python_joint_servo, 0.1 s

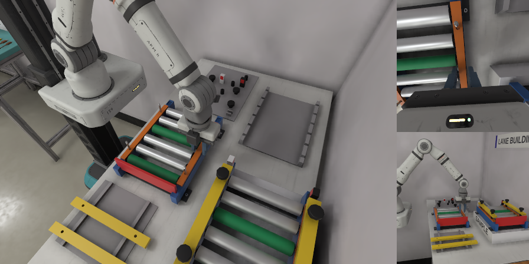R joints 5 33 105 0 42 81, 583 -50 929, 0 0 -100, 100 7 0, 26. Torso joints 522. Base. Camera 797 -386 1501, -34 53 -78, 86 51 -3
arm.servo_j([0.095, 0.583, 1.834, 0.001, 0.727, 1.409])
arm.gripper.move(0.026)
torso.move(0.522)
base.move(0.000, 0.000, 0.000)

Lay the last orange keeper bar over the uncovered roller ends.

arm.servo_j([0.079, 0.524, 1.822, 0.000, 0.797, 1.362])
arm.gripper.move(0.029)
